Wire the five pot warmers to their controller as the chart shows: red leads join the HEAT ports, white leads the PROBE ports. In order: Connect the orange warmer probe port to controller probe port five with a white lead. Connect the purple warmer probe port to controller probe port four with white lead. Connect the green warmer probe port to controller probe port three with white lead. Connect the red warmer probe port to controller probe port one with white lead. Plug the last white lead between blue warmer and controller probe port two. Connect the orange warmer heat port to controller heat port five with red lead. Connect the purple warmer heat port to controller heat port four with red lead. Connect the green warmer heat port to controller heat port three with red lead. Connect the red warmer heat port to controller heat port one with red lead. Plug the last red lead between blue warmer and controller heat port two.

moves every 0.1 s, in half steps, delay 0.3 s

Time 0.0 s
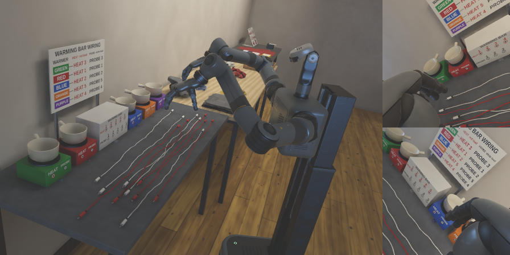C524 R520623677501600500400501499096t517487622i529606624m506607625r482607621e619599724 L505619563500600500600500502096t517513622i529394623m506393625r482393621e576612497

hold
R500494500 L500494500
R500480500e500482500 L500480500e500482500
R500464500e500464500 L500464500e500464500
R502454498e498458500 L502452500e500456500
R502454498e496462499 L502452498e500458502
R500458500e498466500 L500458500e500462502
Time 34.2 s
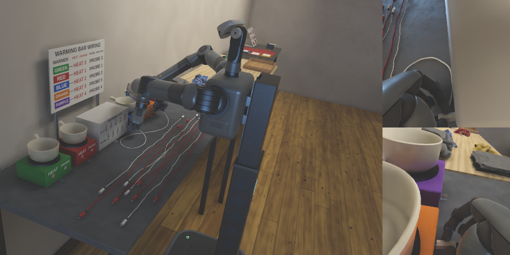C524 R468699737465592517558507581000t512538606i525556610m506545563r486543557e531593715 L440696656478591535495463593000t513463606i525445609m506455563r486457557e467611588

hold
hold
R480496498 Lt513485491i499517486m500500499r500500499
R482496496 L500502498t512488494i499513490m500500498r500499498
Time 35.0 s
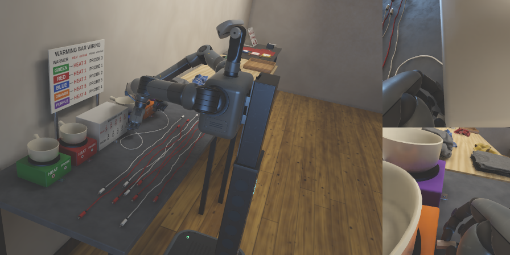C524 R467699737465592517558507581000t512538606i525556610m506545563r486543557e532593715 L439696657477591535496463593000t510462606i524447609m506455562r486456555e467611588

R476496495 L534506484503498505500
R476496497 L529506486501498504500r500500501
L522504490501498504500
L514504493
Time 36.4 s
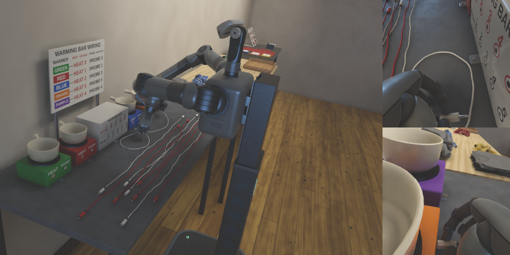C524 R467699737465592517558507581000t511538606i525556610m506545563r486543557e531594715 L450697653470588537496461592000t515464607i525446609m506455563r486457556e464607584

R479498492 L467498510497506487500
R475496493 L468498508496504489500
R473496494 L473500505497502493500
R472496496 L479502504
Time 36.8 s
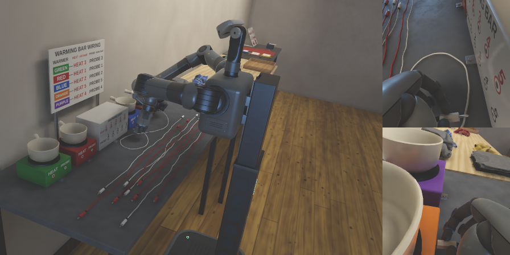C524 R467699737465592517558507581000t511538606i525556610m506545563r486543557e531593715 L447697654476590535496463593000t515464607i525446609m506455563r486457556e464609585

hold
R471496494 L492502500
L494502499
hold
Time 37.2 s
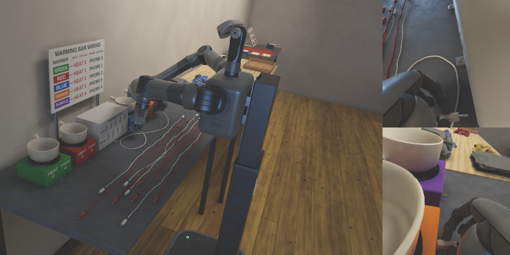C524 R467699737466592517559507581000t511539606i525556610m506545563r486543557e531594715 L443697655480592534496465593000t515465607i525445609m506455563r486457556e466610586

hold
R493498496 L492502498500502500500
R502500498t508515492i499481487 L489502502500506498500
R504500499t502506497i499493496 L489500502
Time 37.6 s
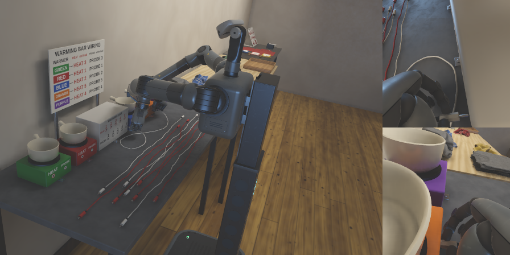C524 R466699737465592517559507581000t511539606i525556610m506545563r486543557e531594715 L442697655480592534496464593000t515465607i525445609m506455563r486457556e465610586

R502500498t499500500i500501500 L495500503
Rt499499500i500501500 L495500503
R502502500t500498500i500502500 L495500505
R502502502t500498499 L493500505t505488494i499512492
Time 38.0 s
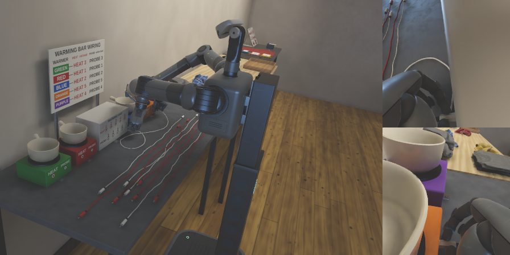C524 R466699736464592516558508581000t511538606i525557610m506545563r486543557e532593715 L440697655482592535498464593000t515465607i525445609m506455563r486457556e466611586

R504502503t500496499i500503499 L491500504t505486492i499514490
R513500498i500503500 Lt506483491i499516488
R522500492502500502500t500497500 L491498502502500502500t507481490i499518487
R532500484t501499501i500501500m500499502r500499501e519486506 Lt507479488i498520485
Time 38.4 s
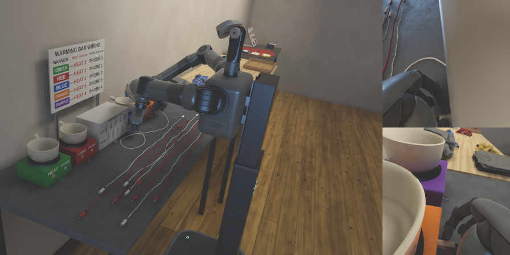C524 R467699736464592516557508582000t511535606i525559610m506545563r486543557e532593715 L440697656482592535498464593000t515464607i525445609m506455563r486457556e466611587

R540500482502498502500t503498501i500502499m500499505r500499505e525486507 Lt507480488
R539498481501498504500t504497501i500503499m500500506r500499505e527488508 L498500500
R535496481501498504500t504497501m500500506r500499505e520486504 L498498498t508478486i498522482
R528496485t503498501m500500506r500499505e516490503 L498500500
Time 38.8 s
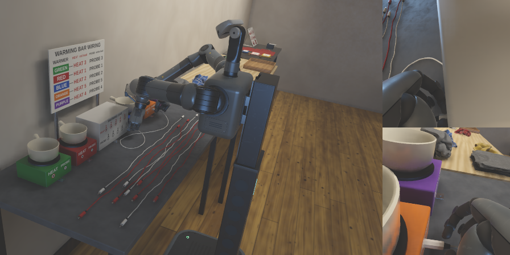C524 R474698734463591517556508582005t512532606i525562610m506544565r487542558e537591717 L439697656481592535498464593000t514463607i525445609m506455563r486457556e466611587

R520498490500500502500m500499505r500499504
R511500494r500499503
Rt501499500
hold
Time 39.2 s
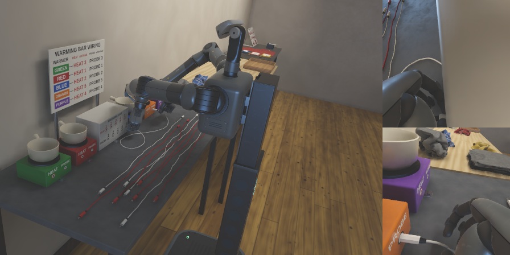C524 R480698731460590517556509583008t516529607i526564609m506544573r487541565e542589718 L439697656481592535498464593000t514463607i525445609m506455563r486457556e466611587

hold
L495496505
L490496508
L488496510
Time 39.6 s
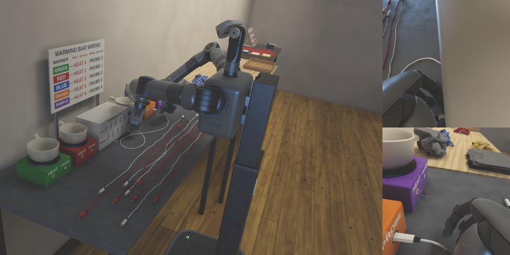C524 R481698730460590517556509583009t517529607i526564609m506543574r487540566e542589718 L439697656481592535498464593000t514463607i525445609m506455563r486457556e466611587

L488496510
L488496508
hold
hold
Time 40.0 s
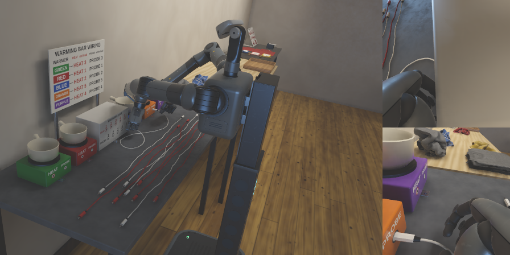C524 R481697730460590517556509583009t517528607i526564609m506543574r487540566e542589718 L438697657481592535498464593000t513463606i525445609m506455563r486457556e467612588

L488496510
L483496513
L479496514
L481496512
L483494511
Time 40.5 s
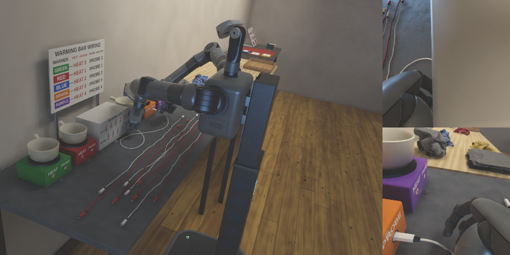C524 R481697730460590517556509583009t517528607i526564609m506543574r487540566e542589718 L438697657481592535498464593000t513462606i525444610m506455563r486457556e468612589

hold
hold
L489500504
L493504496t506485491i498519487
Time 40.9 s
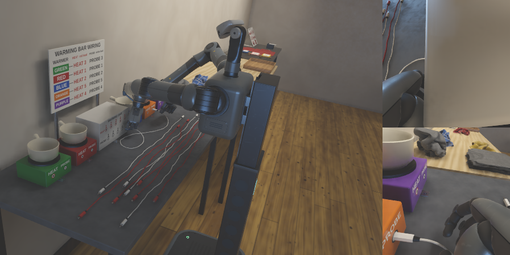C524 R481697730460590517556509583009t517528607i526564609m506543574r487540566e542589718 L437697658481592535498464593000t513461606i525444610m506455563r486457556e468613590

L495504497t502494497i499507496
Lt500500499i500499500
Lt500501500i500498500
Lt501501500i500498500
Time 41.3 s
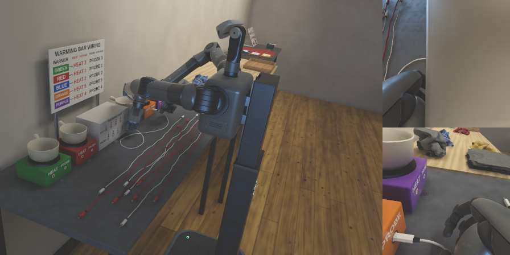C524 R481698730460590517556509583009t517528607i526564609m506543574r487540566e542588718 L437697657481592535498464593000t512462606i525444609m506455563r486457556e467612588

R498500500 Lt501502500i500498500
Lt501504500i500496500
hold
Lt501503500
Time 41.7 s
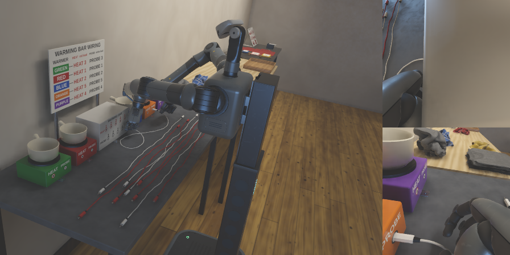C524 R481698731460590517556509583009t517528607i526564609m506543574r487540566e542589718 L436697658481592535499464593001t512465606i525441609m506455563r486457556e467612589

Lt500501500
L502500500t500499500
L511500496500498502500t502499501i500501500m500501505r500502504
L524500493501496504500t503500501m500502507r500501505
L533500486503496507500m500501507r500501505
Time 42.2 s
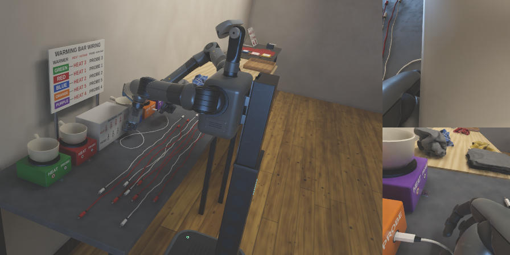C524 R481698730460590517556509583009t517528607i526564609m506543574r487540566e542589718 L436697657481592535499464593005t513468606i525438610m506455563r486457556e467612588

L540500484503496507500t502503501i500497500m500500505r500501505
L540500484503494507500t501504500m500500504r500501504
L535502487503494507500t501503500m500500503r500501504
L531502490501496506500m500500503
